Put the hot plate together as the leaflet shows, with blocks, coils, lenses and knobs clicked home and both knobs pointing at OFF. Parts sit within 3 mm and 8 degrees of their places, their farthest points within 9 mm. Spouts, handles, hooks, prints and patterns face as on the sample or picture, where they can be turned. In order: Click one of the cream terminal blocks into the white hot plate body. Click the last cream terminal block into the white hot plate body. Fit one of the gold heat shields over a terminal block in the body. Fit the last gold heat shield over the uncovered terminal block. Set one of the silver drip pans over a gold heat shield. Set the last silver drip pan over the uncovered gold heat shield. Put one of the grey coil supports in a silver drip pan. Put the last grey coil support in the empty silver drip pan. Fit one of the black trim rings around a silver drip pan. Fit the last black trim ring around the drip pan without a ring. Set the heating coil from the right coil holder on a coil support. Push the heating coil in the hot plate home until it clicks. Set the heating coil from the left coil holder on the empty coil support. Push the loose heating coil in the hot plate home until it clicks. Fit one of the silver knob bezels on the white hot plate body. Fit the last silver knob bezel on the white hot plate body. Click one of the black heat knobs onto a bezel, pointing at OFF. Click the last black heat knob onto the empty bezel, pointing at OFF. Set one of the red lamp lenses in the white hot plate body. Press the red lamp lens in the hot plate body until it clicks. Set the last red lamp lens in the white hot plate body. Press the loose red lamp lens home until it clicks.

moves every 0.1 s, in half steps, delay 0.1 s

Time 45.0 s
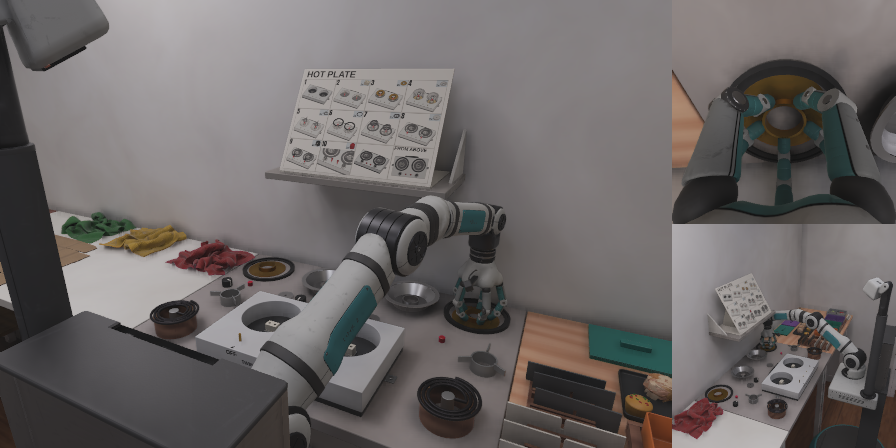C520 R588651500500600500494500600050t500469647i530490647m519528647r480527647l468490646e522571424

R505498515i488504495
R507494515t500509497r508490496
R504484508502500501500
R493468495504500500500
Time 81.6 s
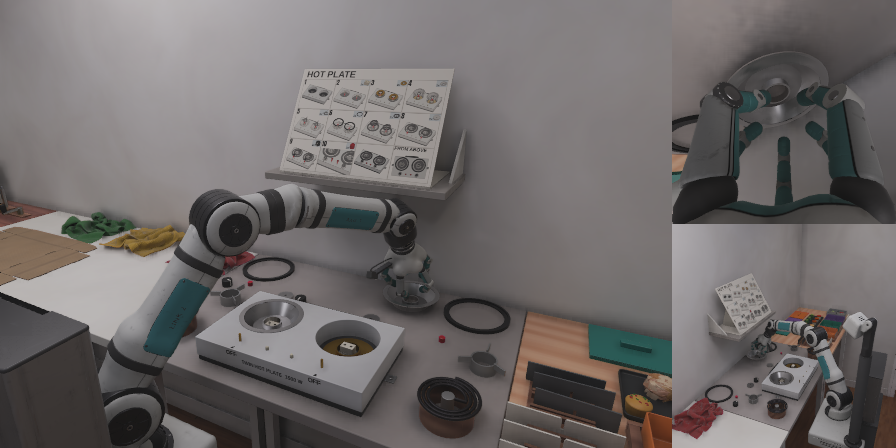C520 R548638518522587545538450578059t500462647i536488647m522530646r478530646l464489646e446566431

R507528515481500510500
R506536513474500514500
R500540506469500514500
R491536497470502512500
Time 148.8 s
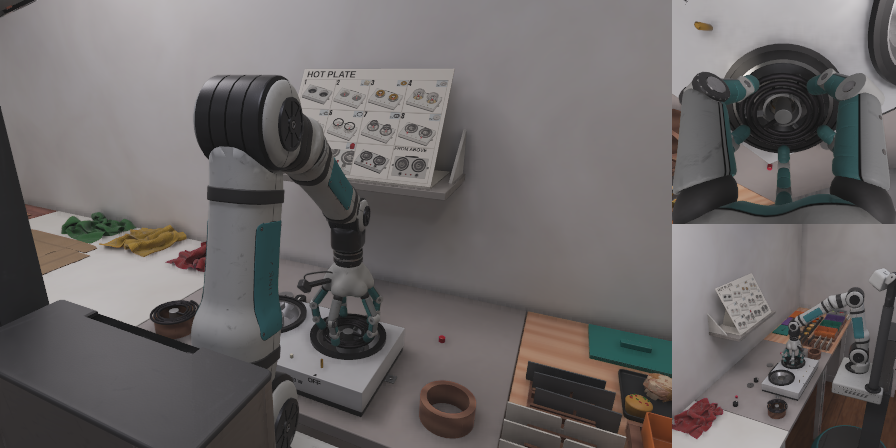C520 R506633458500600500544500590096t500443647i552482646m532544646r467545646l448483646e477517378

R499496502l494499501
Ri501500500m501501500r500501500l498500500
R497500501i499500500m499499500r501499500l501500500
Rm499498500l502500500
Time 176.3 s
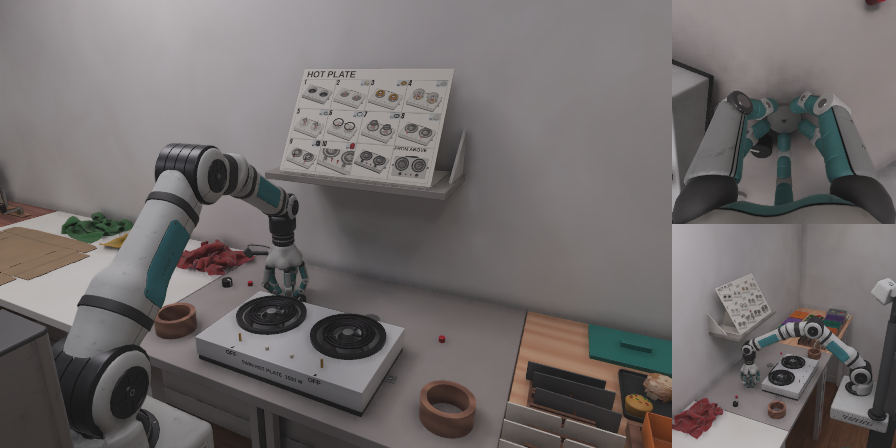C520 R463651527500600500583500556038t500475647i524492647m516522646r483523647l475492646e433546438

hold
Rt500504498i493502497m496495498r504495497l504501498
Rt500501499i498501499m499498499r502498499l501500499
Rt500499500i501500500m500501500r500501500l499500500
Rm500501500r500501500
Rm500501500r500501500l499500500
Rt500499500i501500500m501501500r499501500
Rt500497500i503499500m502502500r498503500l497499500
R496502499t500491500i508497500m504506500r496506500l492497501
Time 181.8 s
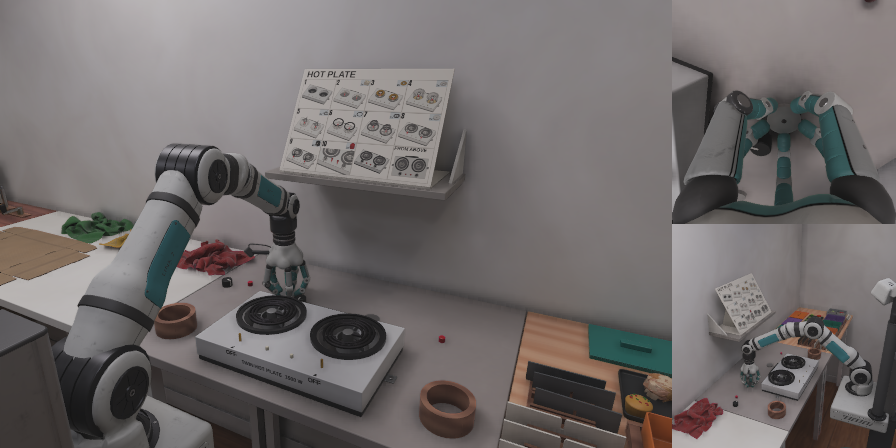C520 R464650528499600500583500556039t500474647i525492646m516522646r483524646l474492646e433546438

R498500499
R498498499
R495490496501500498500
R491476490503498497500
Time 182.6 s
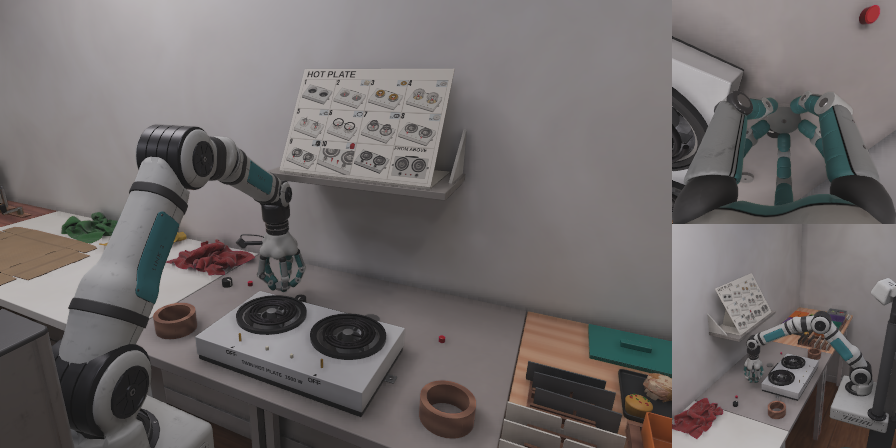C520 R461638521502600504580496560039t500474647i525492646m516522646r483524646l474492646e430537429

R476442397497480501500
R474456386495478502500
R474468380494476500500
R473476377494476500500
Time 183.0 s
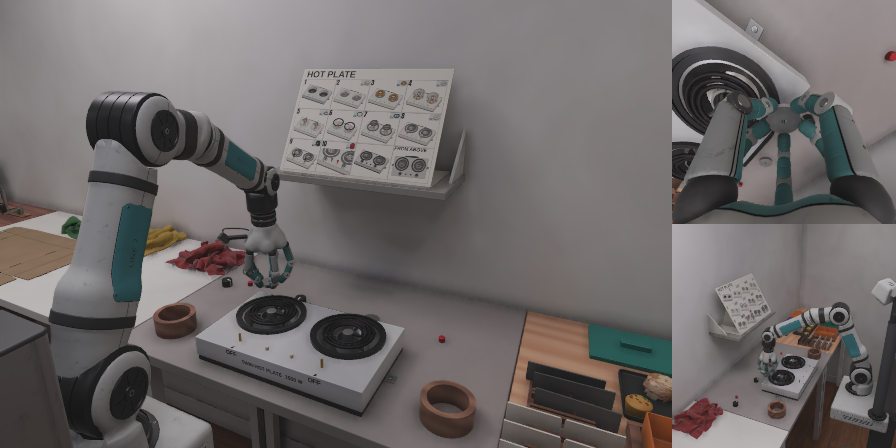C520 R456626497501600504569496572039t500474647i525492646m516522646r483524646l474492646e424524408

R471484376495476502500
R471490376495476502500
R474498380496476500500
R476508391496478500500i495500498r504494497
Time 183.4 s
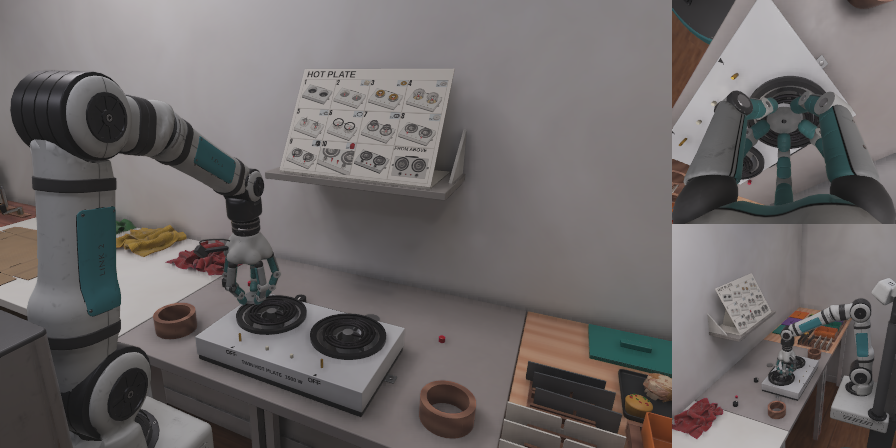C520 R451622470500600502554498584039t500474647i525492646m516522646r483524646l474492646e417517385

R481524418496484500500
R486536446497490501500
R491538471498494499500
R493530489
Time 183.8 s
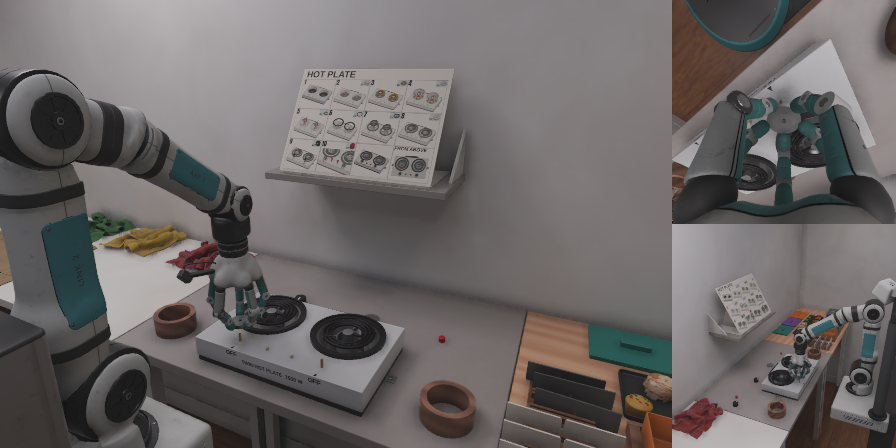C520 R448628454500600501545500589039t500474647i525492646m516522646r483523646l474492646e412516370

R495518496
hold
hold
R496500500
hold
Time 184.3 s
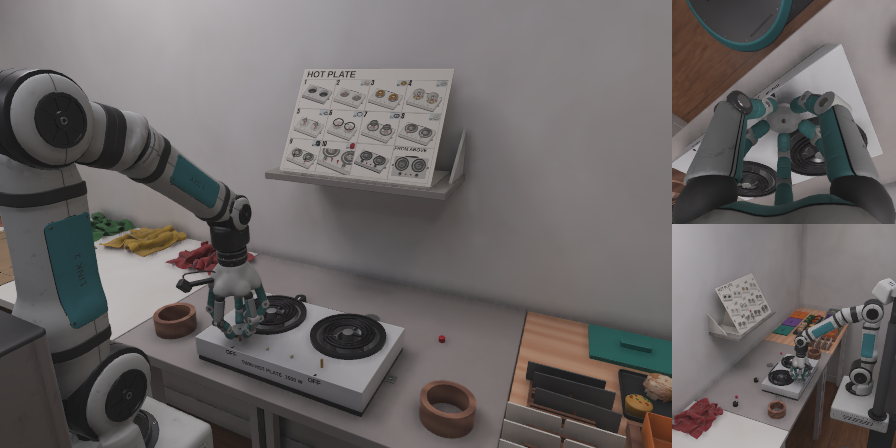C520 R448631453500600500544500590039t500474647i525492646m516522646r483523646l474492646e412516371

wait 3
R494502500
R494506500
R496508500
R496508500
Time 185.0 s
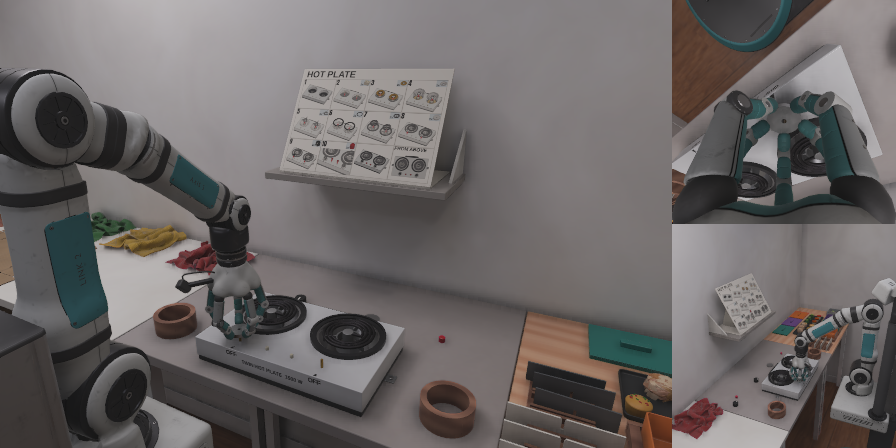C520 R448631453500600500544500590039t500474647i525492646m516522646r483523646l474492646e413516371

R496508499
R496506499
hold
hold
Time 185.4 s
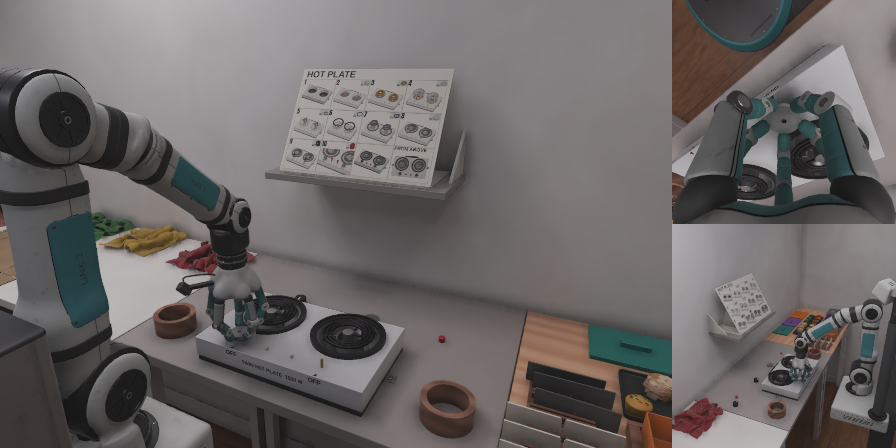C520 R448633453500600500544500590039t500474647i525492646m516522646r483523646l474492646e413516372

R496508500
R496514500
R496514499
R496514499
R496512500
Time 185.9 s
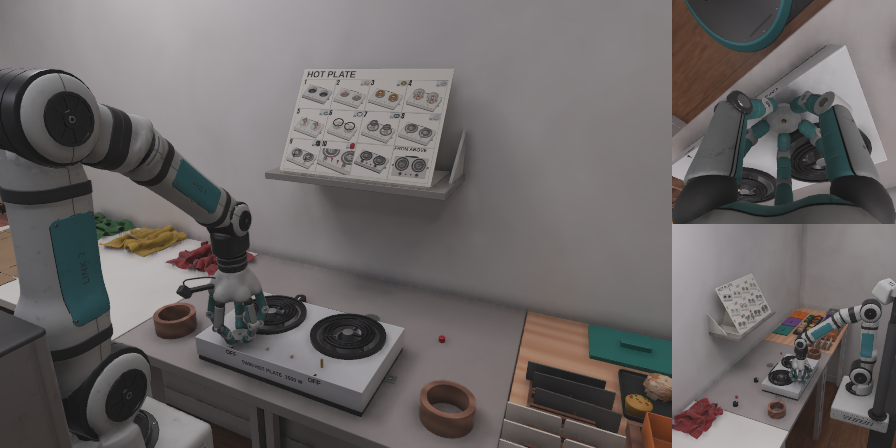C520 R448635453500600500544500590039t500474647i525492646m516522646r483523646l474492646e413516373

R496508500
hold
hold
hold
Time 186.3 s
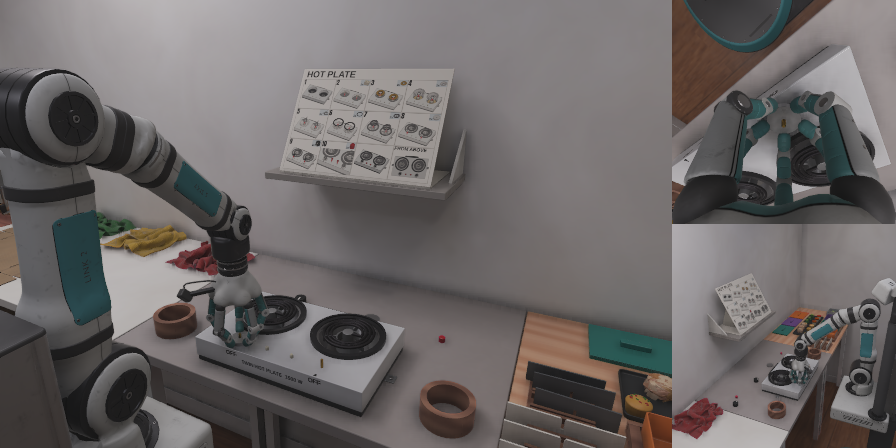C520 R448636453500600500544500590039t500474647i525492646m516522646r483523646l474492646e414516375

R496502500t500502499i498500499m498497499r502497499l503501499
R496504500t500499500i499500500m500499500r500499500l501500500
Ri501500500m500501500r500501500l499500500
R496500499m500501500r499501500
R496488499t500499500i501500500m501501500l499500500
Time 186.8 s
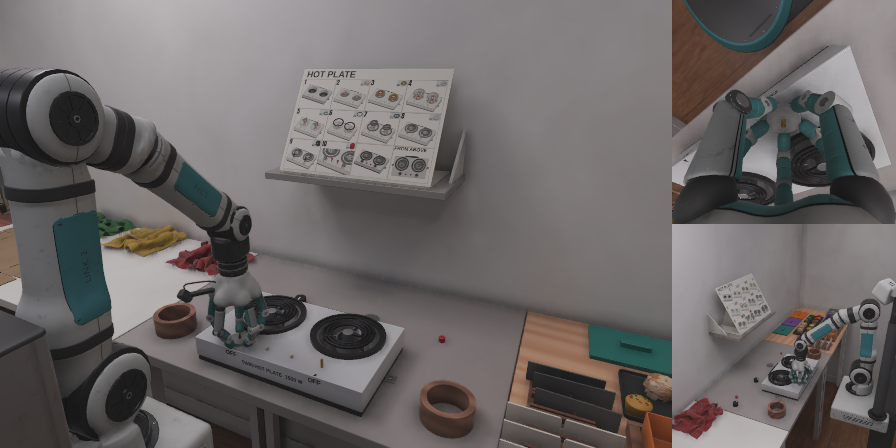C520 R448636453500600500544500590041t500473647i526492647m517523647r482524647l473491646e414516375

R497474501i501499500m501501500r499501500l499500500
R502458505t500495500i505498500m503504500r497504500l495498500
R509448510500498500500t500491500i508497500m505507500r495507500l492497500
R528454521500494500500t500489500i511497500m506509500r494509500l489496500
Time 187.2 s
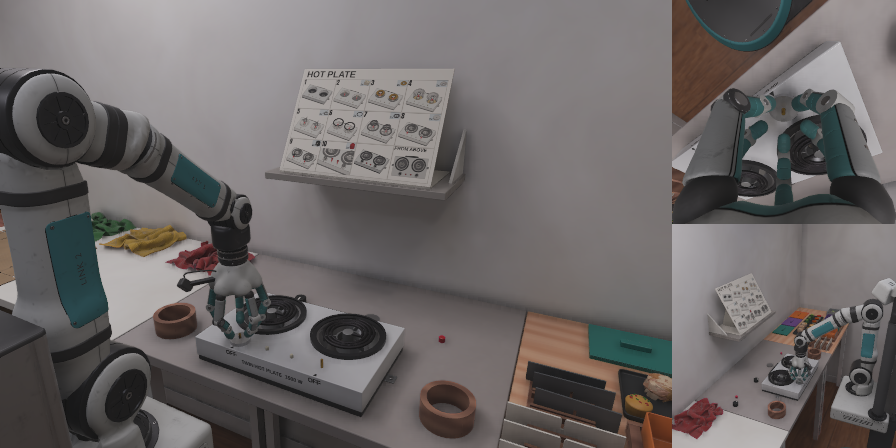C520 R449631454500600500544500590045t500471647i527491647m518524647r481526647l471491646e413516372

R550470538501490498500t500490500i510497500m505507500r494508500l490497500
R573486555501484498500m503505500r497504500l494498500
R588496567501480498500l498499500
R597504572501480496500r501499500
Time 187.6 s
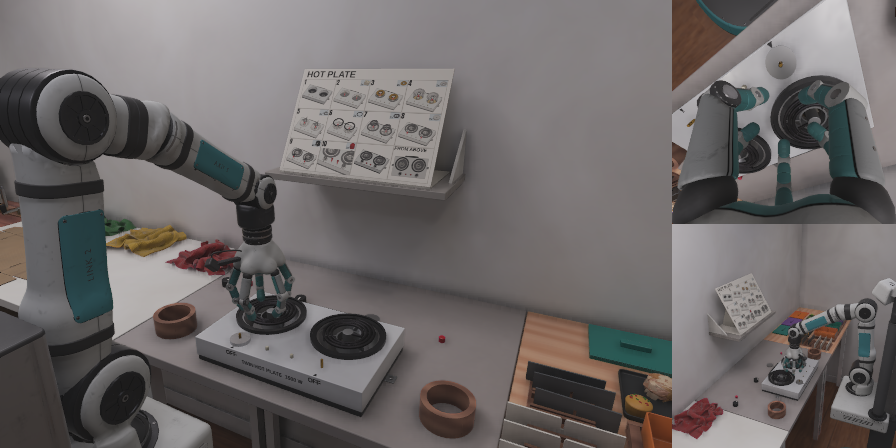C520 R460623462500600501537499593067t500459647i539487647m524533647r475535647l460487646e416516378

R599510573502478494500
R599514573504476495500
R599518573504474495500
R598522570505474493500
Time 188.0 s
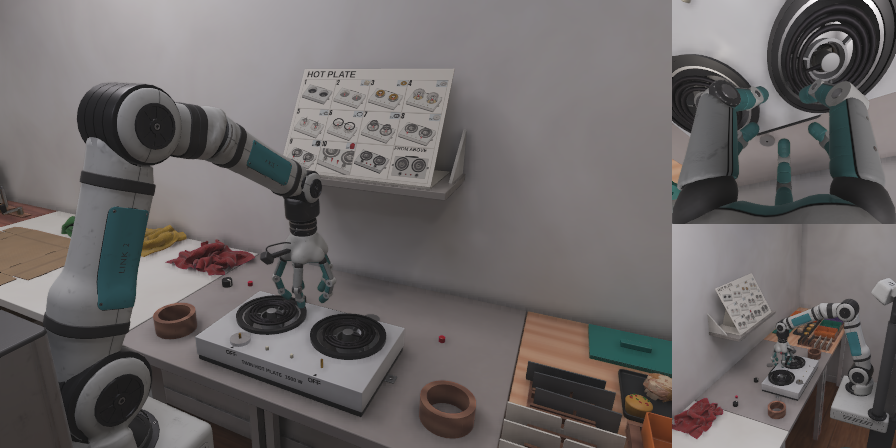C520 R485625480502600502518497598068t500458647i540487647m524534647r476534647l460487646e428520397

R596528568505476491500
R595536561505480493500
R592546551507484494500
R579556534505498498500
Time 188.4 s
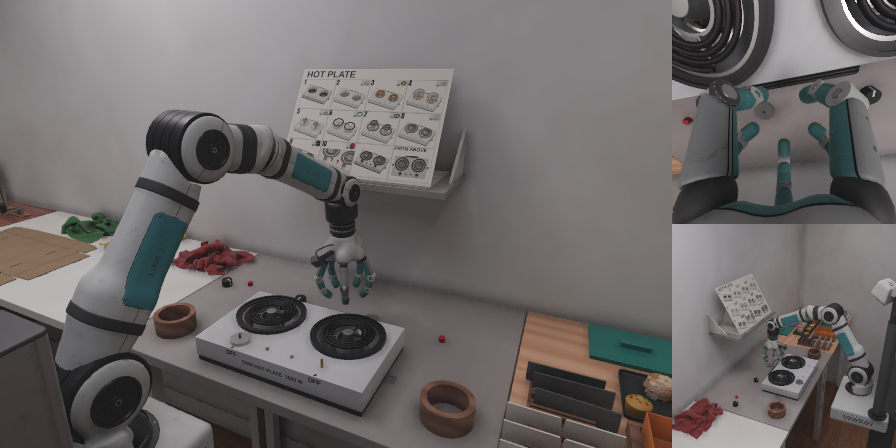C520 R505630493505600505502495600068t500458647i540487647m524534647r476534647l460487646e442530413

R562562517502514501500
R537556503496526505500
R519546494493532508500
R507530492493526506500
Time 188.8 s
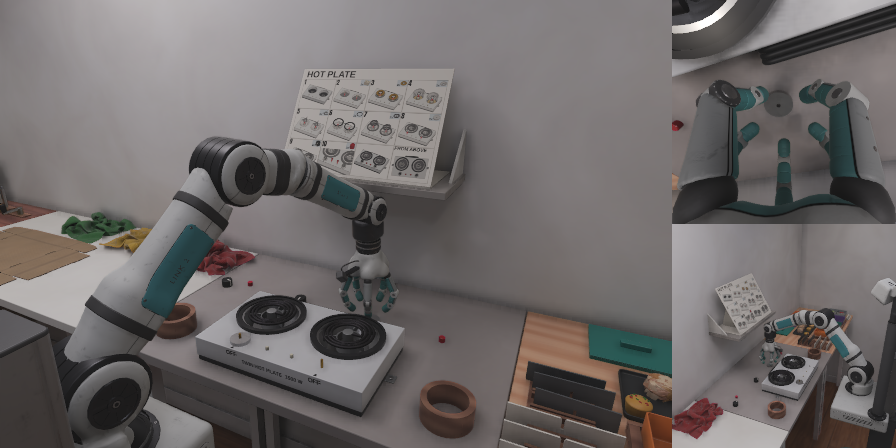C520 R520644498503600504513496599068t500458647i540487647m524534647r476534647l460487646e453541422

R503518492494518504500
R498508495497510501500
hold
hold
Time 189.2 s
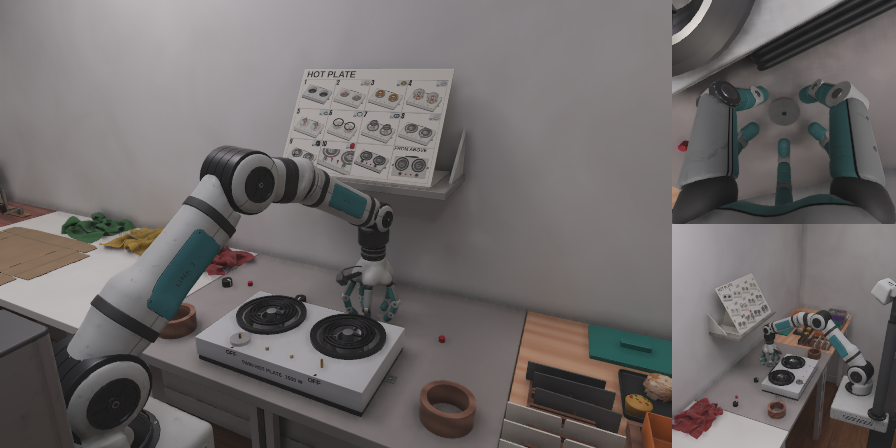C520 R521648497500600500525500597068t500458647i540487647m524534647r476534647l460487646e456545424

hold
hold
R496512499t500505499i497501500m498496499r502497500l503501500
R496522500t500506499i495502500m497495499r503496500l504502500
R496524499t500506500m497496500r503496500l504502500
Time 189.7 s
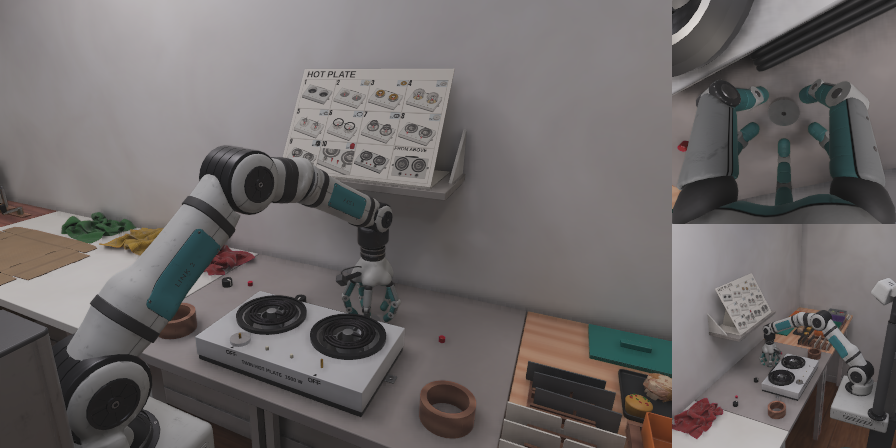C520 R521648497500600500525500597066t500459647i540487647m524533647r476533647l461487646e456545424

R496518499t500504500i495502500m497497500r503496500l504502500
R496510499t500504500i495501500m497497500r503496500l504501500
R496510499t500505500m497496500r503496500l504501500
Ri496501500m498496500r503496500l504501500
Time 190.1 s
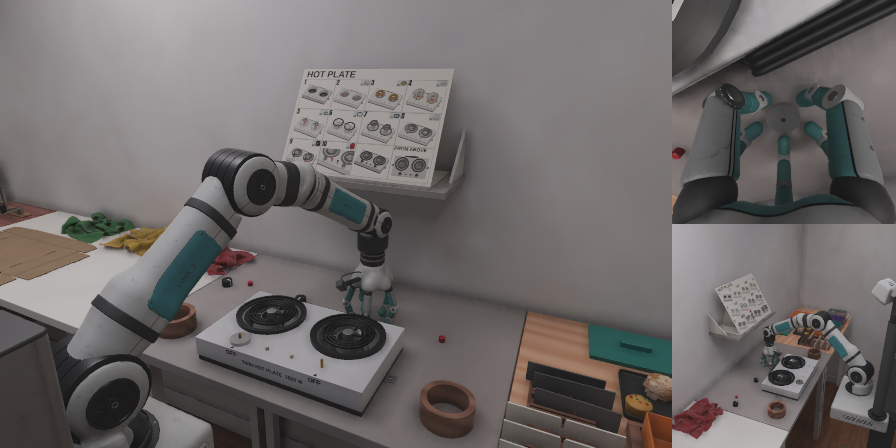C520 R521651497500600500525500597054t500465646i534489646m520529646r479528646l465489646e456546425

Rt500504500i496502500m498496500r503496500l504501500
Rt500505500i496502500m498496500r503496500l504501500
Ri496501500m497497500r503496500l504501500
Rt500504500i496501500m497497500r503496500l504501500
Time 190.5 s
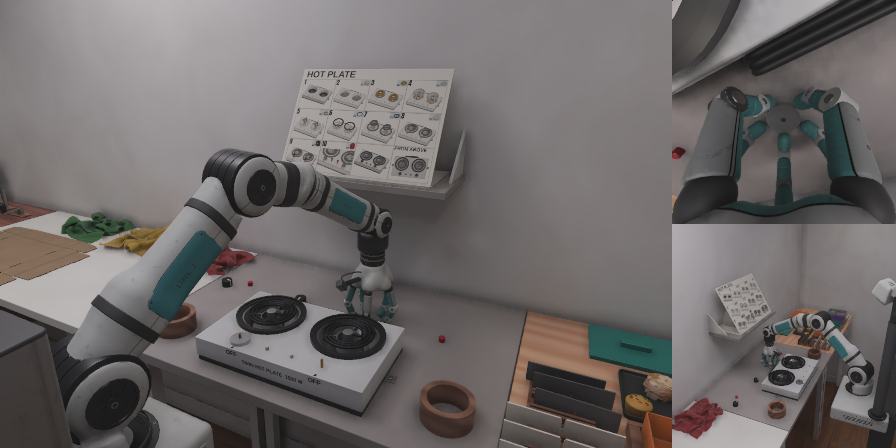C520 R521651497500600500525500597044t500470646i530490646m518524646r483524646l470490646e457547425

Rt500505500i496501500m497497500r501499500l504501500
Rt500499500i496501500m499499500r499500500l504501500
Rt500499500i501500500m500501500l504502500
Rt500503499i498501499m498498499r502497499l502501499
Rt500506498i494502497m496494497r505494497l505502497
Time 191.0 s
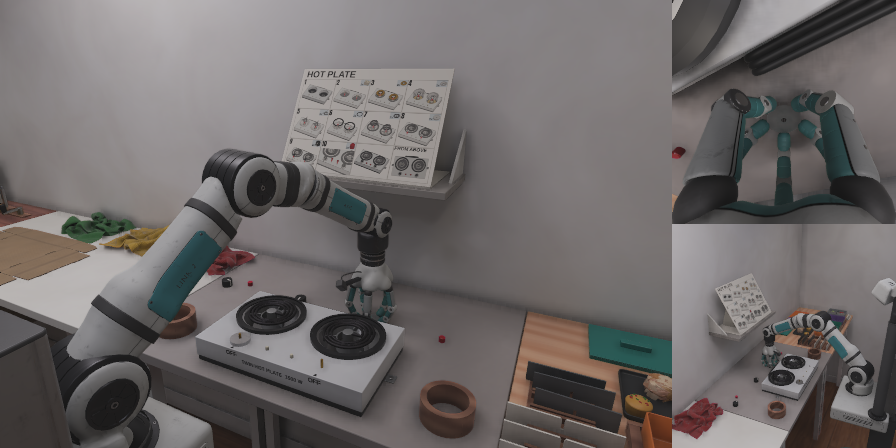C520 R521651497500600500525500597039t500472646i527491646m516522646r484522646l474491646e457547425

Rl505502498
Ri494502498r504495498
R496506499m496495498
R496502499
R496496499
R494492498
hold
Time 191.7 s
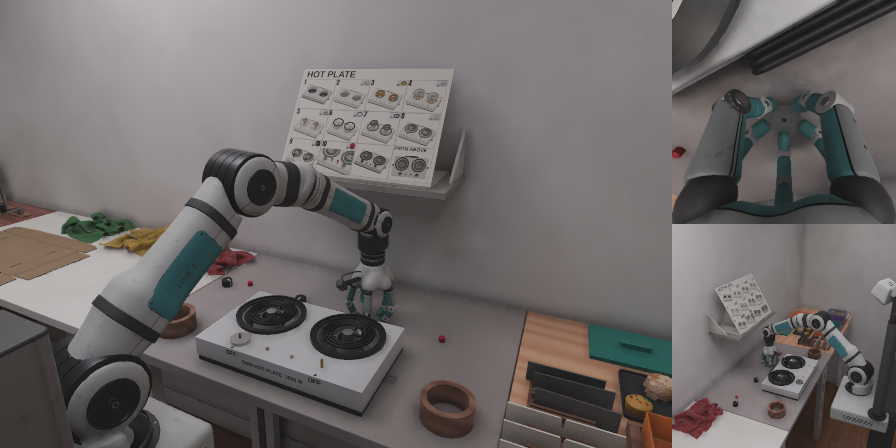C520 R521651497500600500525500597038t500473646i526492646m516522646r484522646l475492646e456547425

hold
hold
R498486499
R497470497503498499500
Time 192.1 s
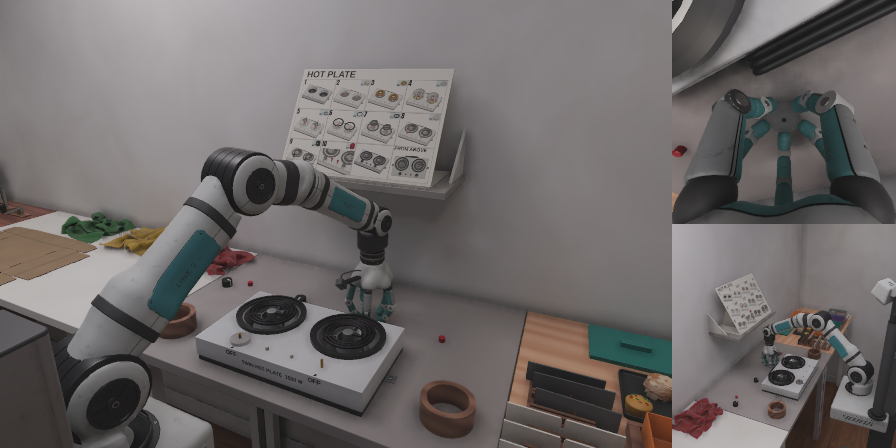C520 R521650497500600500525500597038t500473646i526492646m516522646r484522647l474492646e456546425

R492446486506496496500
R484428473509496493500
R475422452
R469428435500504500500
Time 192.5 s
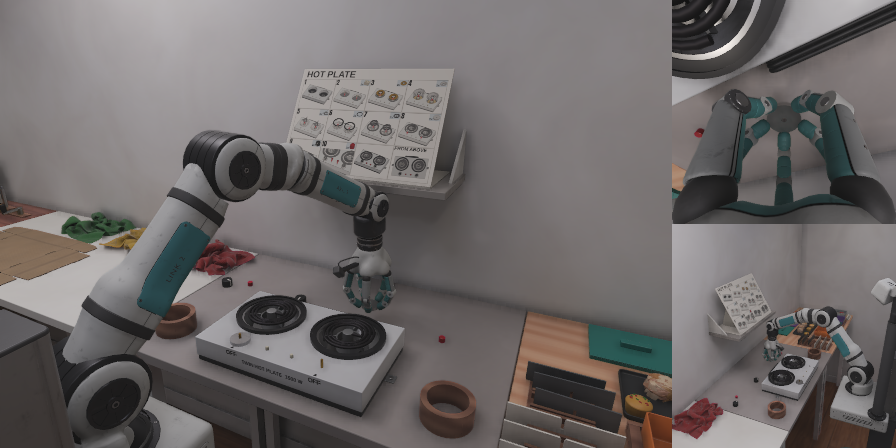C520 R519637493504600505522494597038t500473646i526492646m516522646r484522647l474492646e452538419

R460444417495508502500
R453458404494510504500
R449470391494512504500
R447480384495514502500
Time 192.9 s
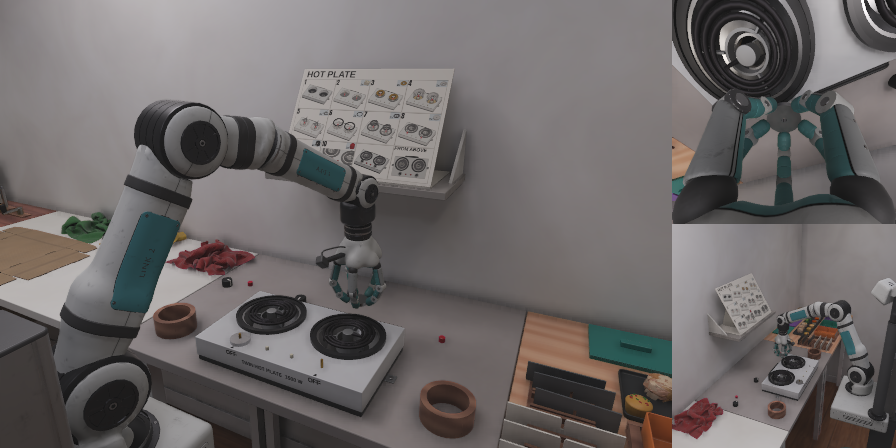C520 R511625474502600503528497596038t500473646i526492646m516522646r484522647l474492646e441526404

R446486382495516502500
R446492382497514503500
R448500387497512503500
R451508396497512501500
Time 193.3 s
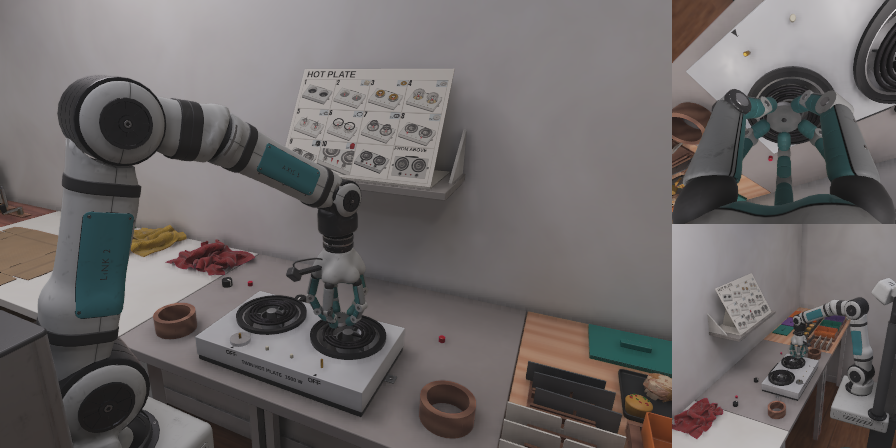C520 R500623448501600501538499592038t500473646i526492646m515522646r484522647l475492646e427518387

R462522420497510501500
R473534445497506501500i494500498r505495498l505502498
R486536474
R493530491
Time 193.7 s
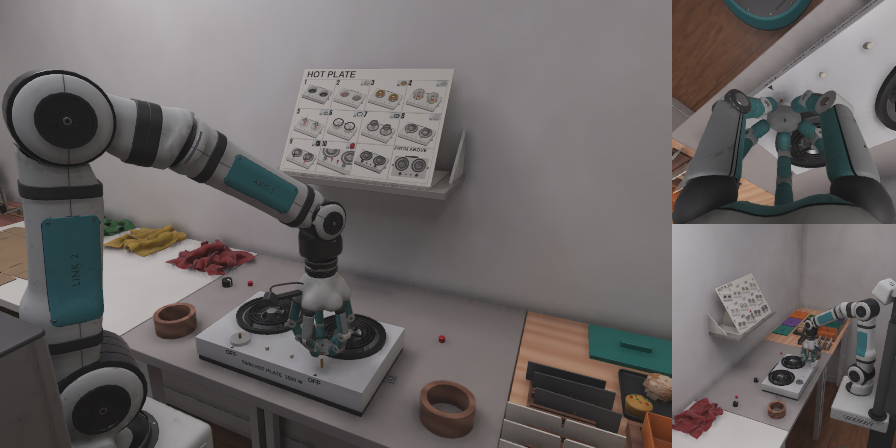C520 R493628432500600500544500590038t500473646i526491646m516522646r484522647l475492646e418516377

R495518496
hold
hold
hold
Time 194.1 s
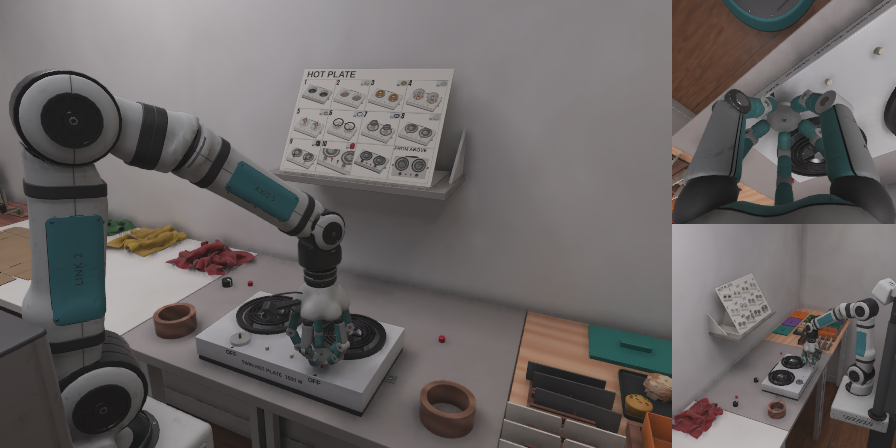C520 R493631431500600500544500590038t500473646i526491646m516522646r485522647l475492646e418516378

hold
Ri495502498r504495497
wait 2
R496504500501502498500
R496506500501502496500
R496508499501500496500
R496506499t500504499l506501497
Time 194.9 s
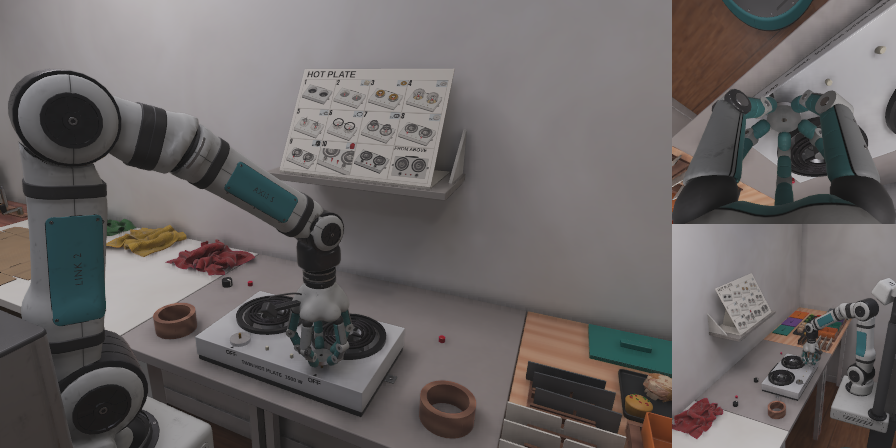C520 R493632431501600500545499589038t500473646i526492646m516522646r485522646l475492646e418516378

hold
R497502501
hold
hold
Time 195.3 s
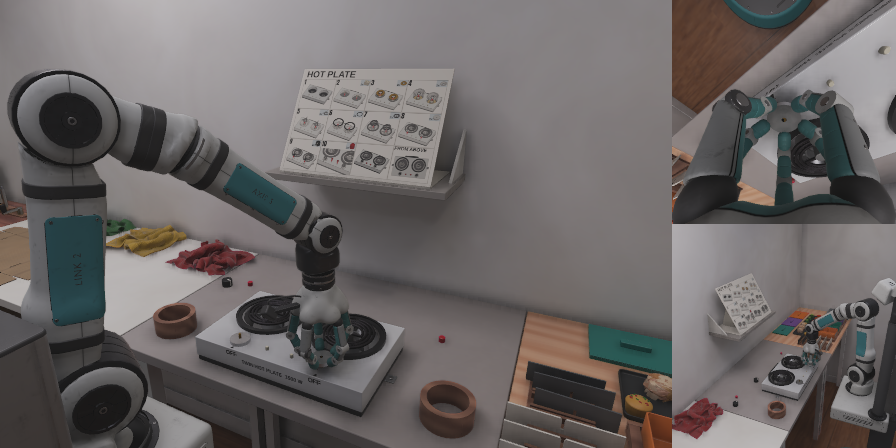C520 R493632431502600500545499590038t500473647i526492646m516522646r485522646l475491646e418516378

R496506499
R496512499
R496514500
R496514500
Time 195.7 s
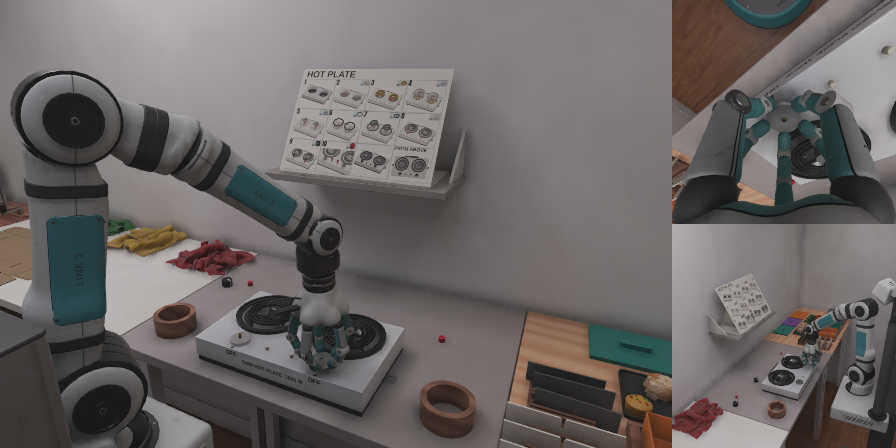C520 R493634431502600500545499590038t500473647i526491646m516522646r485522646l475491646e419516378

R496510499
R496508499
hold
Rt500505498m497495498l504502498
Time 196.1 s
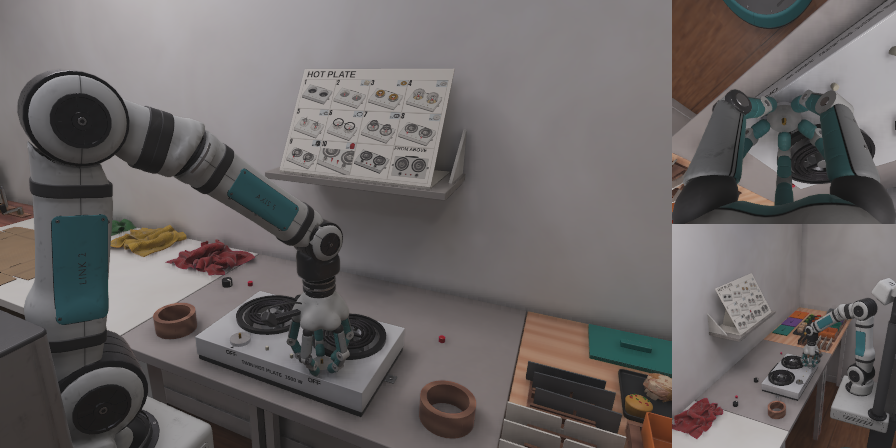C520 R493636431502600500545499590038t500473647i526491646m516522646r485522646l475491646e420516379

hold
hold
Rt500502499i497501499m498497499r502497499l502501499
R496502500t500499500i499500500m499500500r500499500l500499500
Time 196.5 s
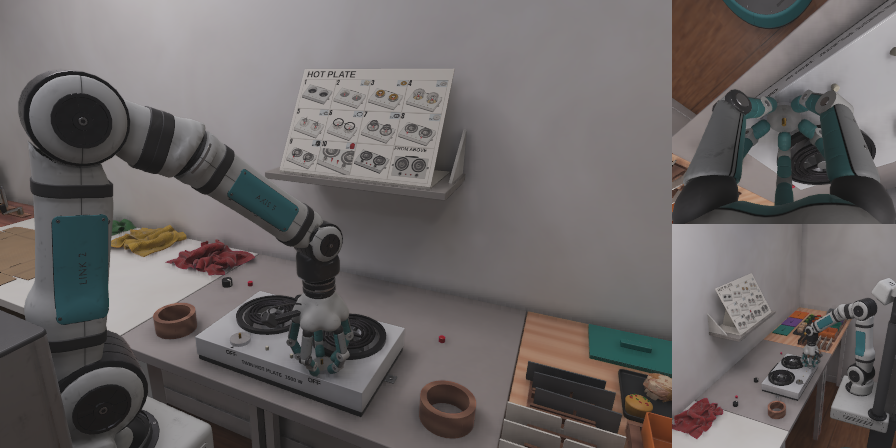C520 R493636431502600500545499590038t500473647i526491646m516522646r485522646l475492646e420516379

Ri501500500m500501500r500501500
R496500499t500499500r500501500l499500500
R496488499t500499500i501500500m501501500r500501500l499500500
R496474500t500499500i501499500r499501500l498500500
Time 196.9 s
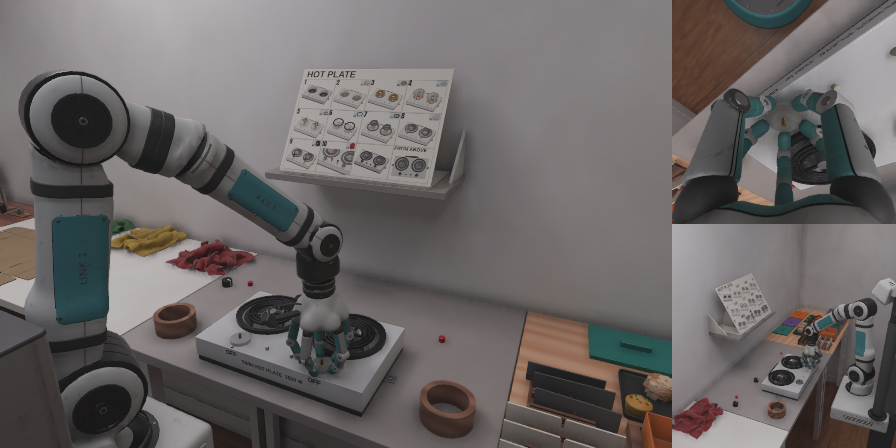C520 R493636431502600500545499590041t500471647i528491647m517523647r484523647l474491646e420516379

R495458507t500495500i505498500m503504500r497504500l495498500
R494448515t500494500i506498500m504505500r496505500l494498501
R491454535500502500500
R489466560500504500500m502503500
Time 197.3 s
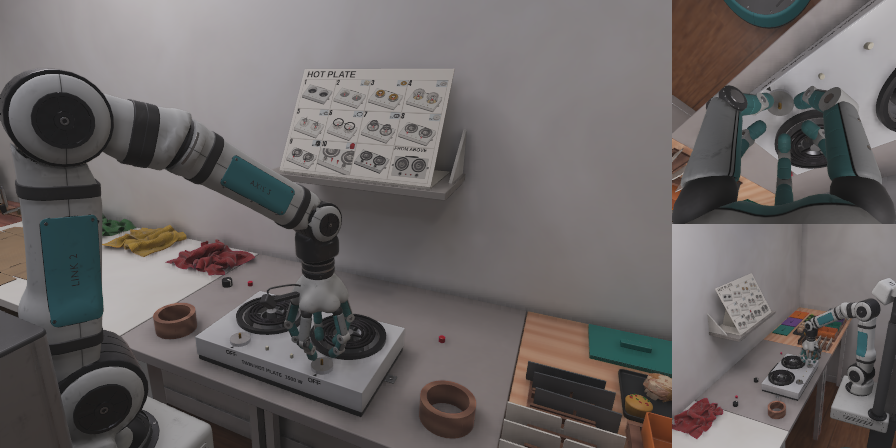C520 R493626434502600501545499589051t500466647i532489647m519526647r481527647l469489646e417516376

R487480587500506500500i501500500l498500500
R486492608502506501500
R484502618502506501500
R483506620502508501500
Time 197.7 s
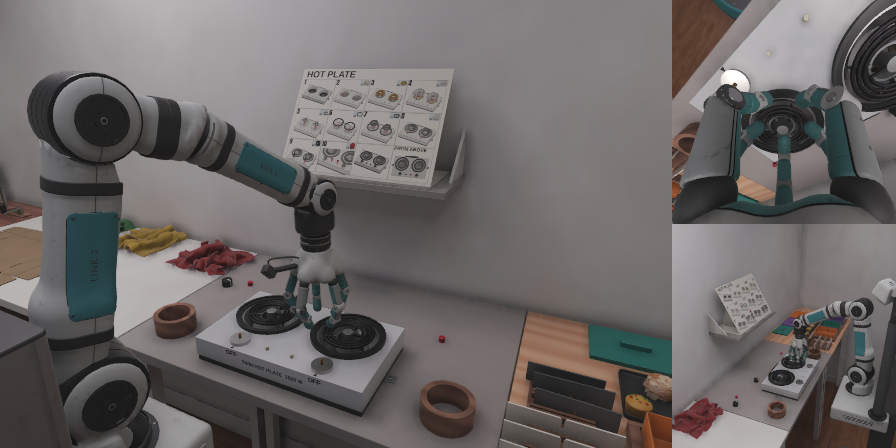C520 R490622454502600501549499587054t500465647i534489647m521528647r480528647l467489647e422517383

R481510621504508500500
R481512621504506500500
R481516619504506500500
R481520619507506498500
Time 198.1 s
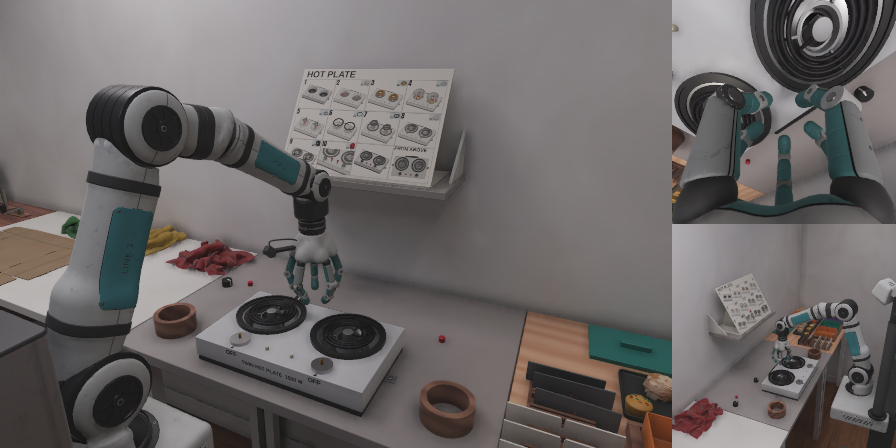C520 R487624482502600502553498585055t500465647i534489647m521528647r480528647l466489647e430521399

R480526616507506498500
R475532612507504498500
R471544600505500498500
R469554584503496497500
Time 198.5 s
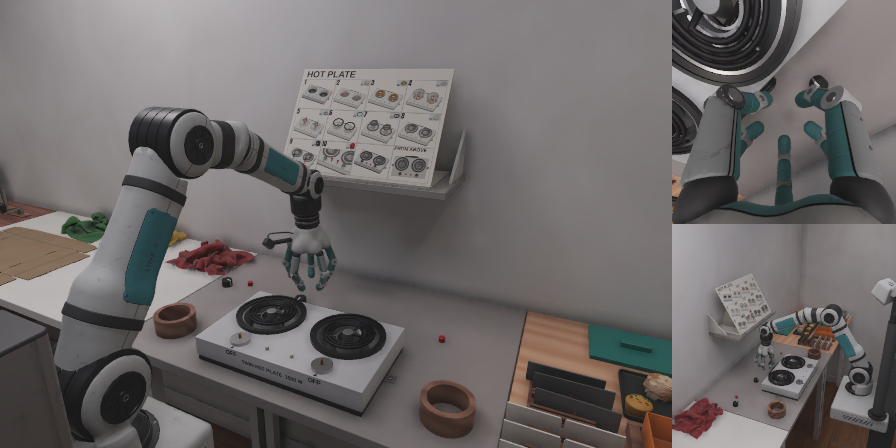C520 R482630507503600505556494583055t500465647i534489647m521529647r480528647l466489647e434529416

R468558558500490500500
R468556535494484504500
R475542516492484504500
R483524505494490504500
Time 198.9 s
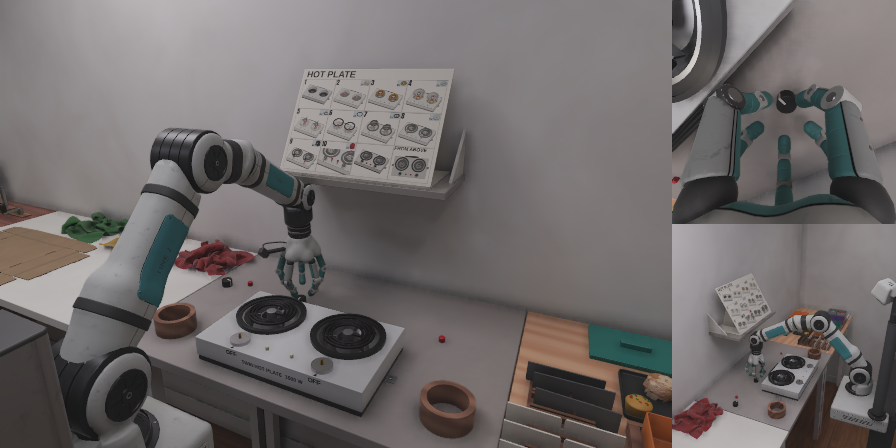C520 R476643519501600502549498587055t500465647i534489647m521529647r480528647l466489647e435539429

R492510499497494503500
hold
hold
R496500499
hold
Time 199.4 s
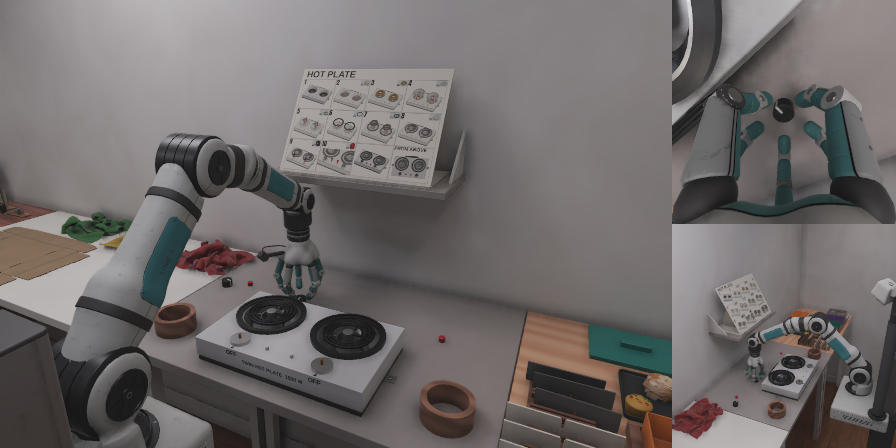C520 R474644519500600500545500589055t500465647i534489647m521529647r480528647l466489647e436541432

hold
R498512499500490500500t500504500i496501500m498497500r502496500l504501500
R498522499501482498500t500506500i495501500m497496500r503495500l505502500
R496526499501488498500t500506500i495501500m497496500
R496522499500496500500t500506500i495502500m497496500r503495500l505502500
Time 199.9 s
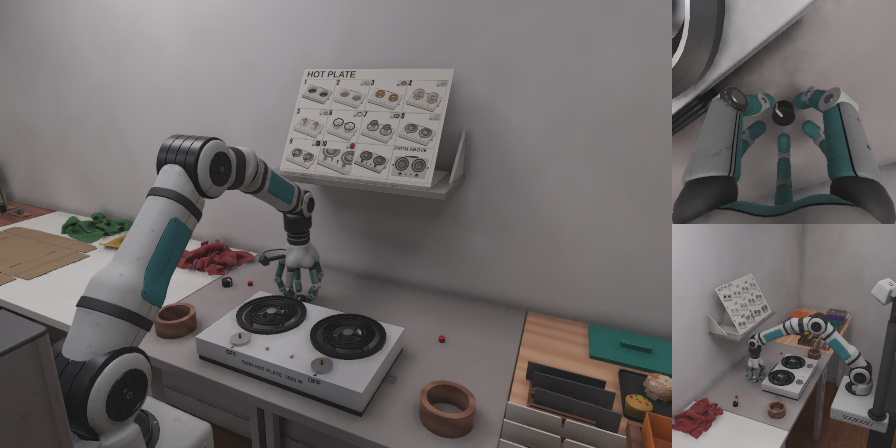C520 R475647519500600500538500593047t500469647i530490647m519526647r482525647l470490647e436542432

R497514497t500506500i495502500m497496500r503495500l505501500
Rt500506500i495502500m497496500r503495500l505501500
Rt500506500i495502500m497495500r504495500l505501500
Rt500506500i495502500m497495500r504495500l505502500
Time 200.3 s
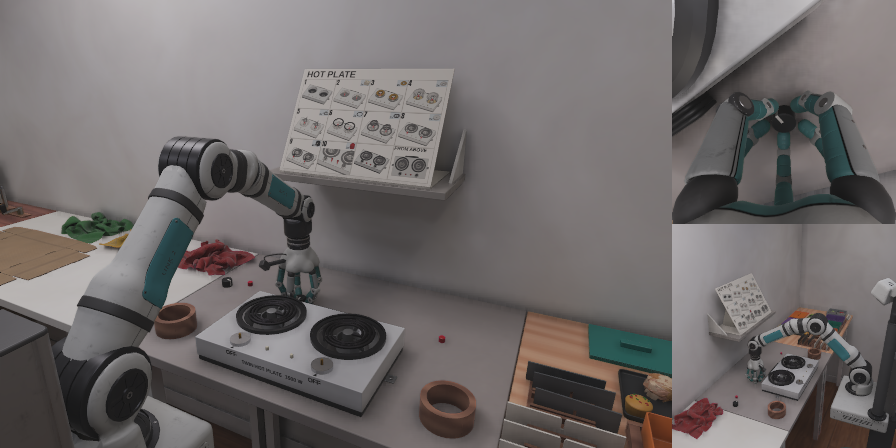C520 R475650519500600500537500593034t500476647i525492647m516521647r485520647l475492647e437543433

Rt500506500i495502500m497495500r504495500l505502500
Rt500501499i495502499m496495499r501499499l505502499
Ri497501500m499499500l506502500
Rt500507497i493502497m495494497r506492496l506502497
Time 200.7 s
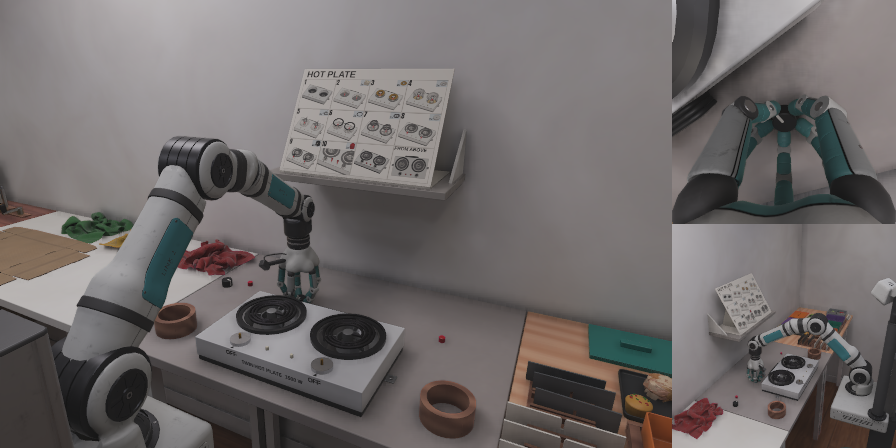C520 R474650519500600500537500593028t500479648i521493647m514518648r487518648l479493647e436543433

Rt500517493i482506490m488484490r513482489l517506490
Rt500524487i471509480m482475480r519473480l528509480
Rt500525485i469510477m480472476r521471476l530510478
R496498499
